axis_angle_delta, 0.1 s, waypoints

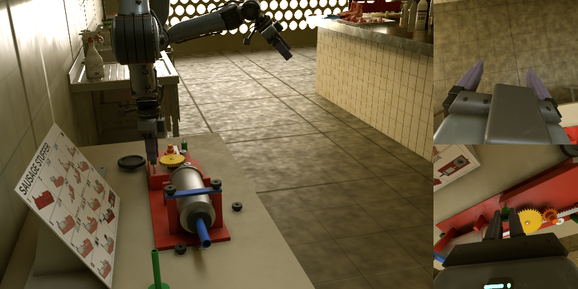R 27 -182 126, 1 -1 -100, 0 100 -1, 19. L 466 275 347, 64 6 -77, -3 -99 -10, 94. Base. Camera 317 -1406 643, -7 93 -37, 100 6 -4

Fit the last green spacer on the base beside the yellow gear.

right position: 0.0 0.0 -0.6; rotation: 0.93 0.38 -0.02 0.5; gripper: 0.8
left position: 0.0 0.0 0.0; rotation: 0.21 0.76 0.62 0.7
base: 0.0 -0.1 0.1
